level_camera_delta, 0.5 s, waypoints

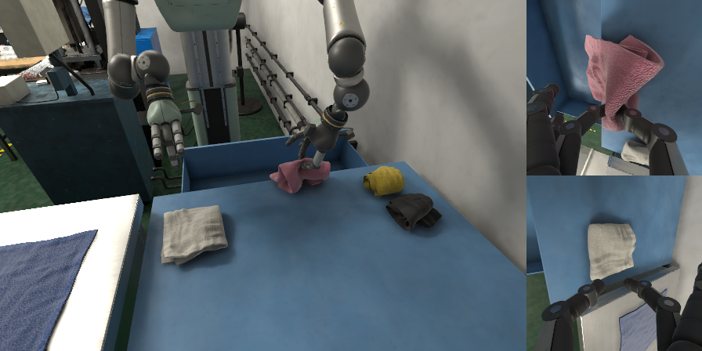R -224 379 540, 20 79 -58, 25 -61 -75, 24, tips 0 -22 145, 23 102 129, 0 20 146, -23 103 129. L 105 446 620, -37 92 16, 20 25 -95, 0, tips 0 9 143, 23 -78 145, 0 -8 146, -23 -78 145. Base. Camera 1378, -1 62 78, 100 2 0

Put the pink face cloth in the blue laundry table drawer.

R500500500500500500499t500500500i500501499m500500500r500500500 L504525483490500497500t500480489i500500500m500534478r500500499
